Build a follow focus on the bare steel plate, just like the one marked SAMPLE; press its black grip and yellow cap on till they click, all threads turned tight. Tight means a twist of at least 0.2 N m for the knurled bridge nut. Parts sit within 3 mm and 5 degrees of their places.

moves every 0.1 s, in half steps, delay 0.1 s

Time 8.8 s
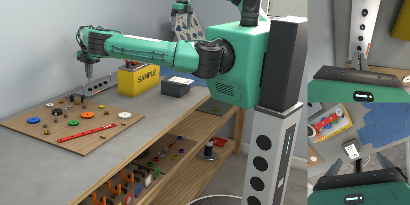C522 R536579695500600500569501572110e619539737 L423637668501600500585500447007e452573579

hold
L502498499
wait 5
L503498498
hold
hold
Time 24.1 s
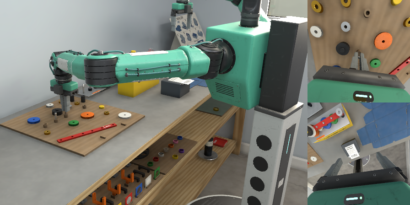C522 R536579695500600500569501572110e619539737 L411648588500600500587500451006e462578510

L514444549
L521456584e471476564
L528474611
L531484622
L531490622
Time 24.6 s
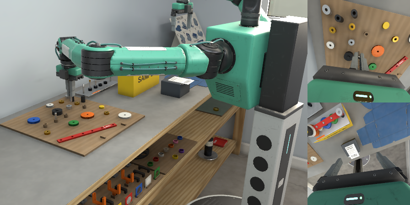C522 R536579695500600500570500572110e619539737 L415637605500600500587500451006e457573522

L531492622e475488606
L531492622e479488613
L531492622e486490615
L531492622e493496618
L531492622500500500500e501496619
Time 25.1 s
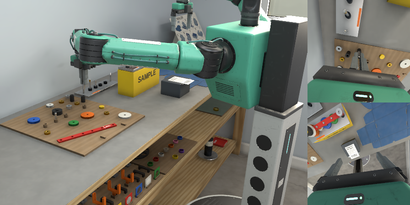C522 R536579695500600500569500572110e619538737 L423635639500600500587500451006e450570551

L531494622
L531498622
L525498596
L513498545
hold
